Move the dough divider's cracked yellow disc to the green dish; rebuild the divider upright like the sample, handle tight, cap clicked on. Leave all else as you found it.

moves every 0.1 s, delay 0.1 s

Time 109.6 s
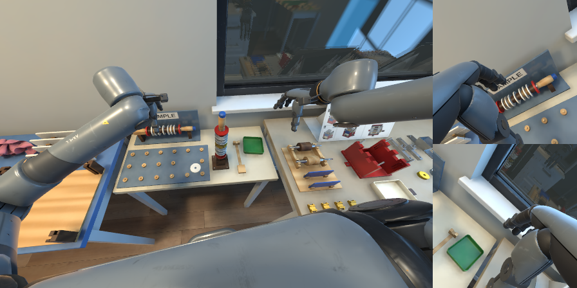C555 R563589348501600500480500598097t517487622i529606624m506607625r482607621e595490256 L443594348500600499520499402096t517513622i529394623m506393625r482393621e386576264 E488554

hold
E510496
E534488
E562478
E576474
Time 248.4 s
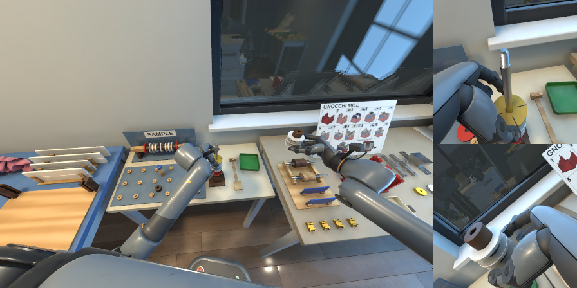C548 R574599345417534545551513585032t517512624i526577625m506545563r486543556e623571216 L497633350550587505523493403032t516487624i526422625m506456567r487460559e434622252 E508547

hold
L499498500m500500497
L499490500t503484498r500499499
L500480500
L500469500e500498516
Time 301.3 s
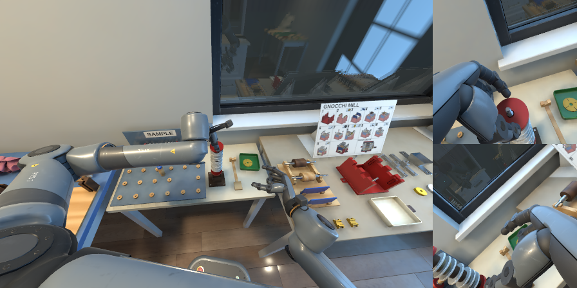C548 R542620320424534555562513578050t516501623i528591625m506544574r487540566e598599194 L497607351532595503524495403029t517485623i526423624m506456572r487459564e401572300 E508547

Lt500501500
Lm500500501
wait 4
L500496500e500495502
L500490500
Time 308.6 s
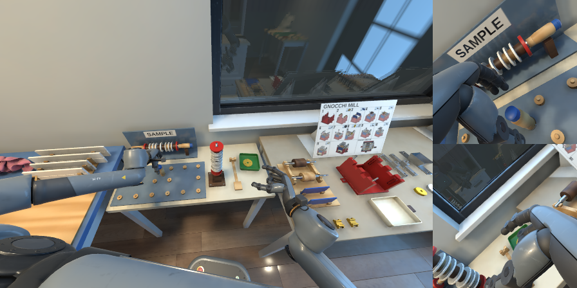C548 R542620320424534555562513578050t516501623i528591625m506544574r487540566e598599194 L424655356500600500520500402071t517495624i528410625m506405625r487460566e378565270 E508547

L500520500t500489500i499512500m500512500
L500516500t500497500i499506500m500512500
L500509500t500498500i500505500m500505500
L500503500t500498500m500505500
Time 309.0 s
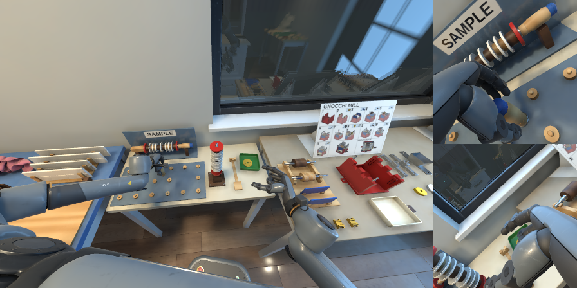C548 R542620320424534555562513578050t516501623i528591625m506544574r487540566e598599194 L424663356500600500520500402049t517486624i526421625m506420625r487460566e379570270 E508547

Lm500504500
Lt500501500m500501500
Lt500494499i500505499m500504499r500500499
L500500500500499500500t500495500i500505500m500505500r500500501
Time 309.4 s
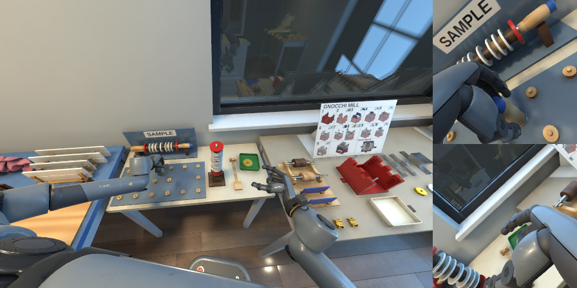C548 R542620320424534555562513578050t516501623i528591625m506544574r487540566e598599194 L424663356500600500520500402044t517484624i526424625m506423625r487460566e379570270 E508547

L499500499t500495500i500505500
Lt500496500i500504500m500505500r500500501
Lt500495500i500505500m500505500
Lt500495500i500505500m500506500
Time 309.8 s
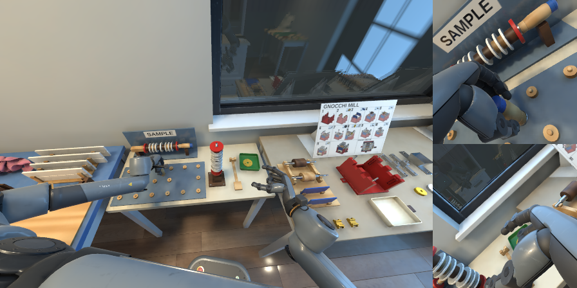C548 R542620320424534555562513578050t516501623i528591625m506544574r487540566e598599194 L424663356500600500521500402031t517478624i526430625m506429625r487460567e379570270 E508547

Lt500495500i500504500m500505500
Lt500495500i500505500m500505500
Lt500498500i500505500m500505500
Li500501500m500501500
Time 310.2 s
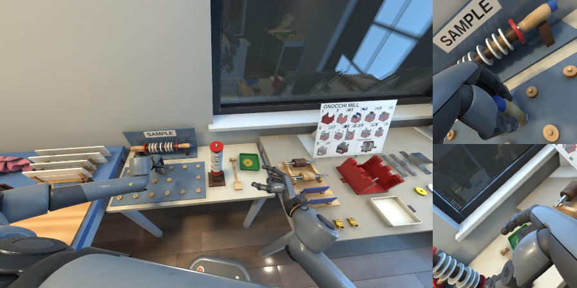C548 R542620320424534555562513578050t516501623i528591625m506544574r487540566e598599194 L424663356500600500521500402022t517474624i525435625m506435625r487460567e379570270 E508547

Lt501487496i500505498m500505497r500500498
Lt502475492i499509496m500509495r500500497
Lt503470489i499514495m500513494r500500497
Lt503472490r500500497
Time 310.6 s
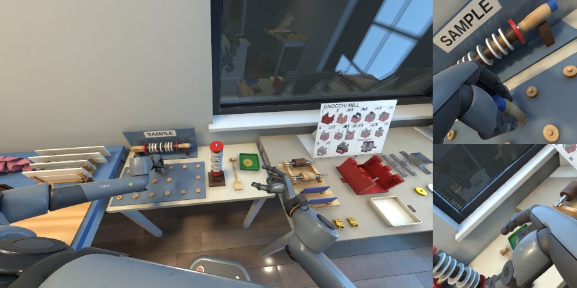C548 R542620320424534555562513578050t516501623i528591625m506544574r487540566e598599194 L424663356500600500521500402019t517472623i525436624m506436624r487460565e379570270 E508547

Lr500500497
L500498500r500500497
L500489500r500500497
L501477500e495481500
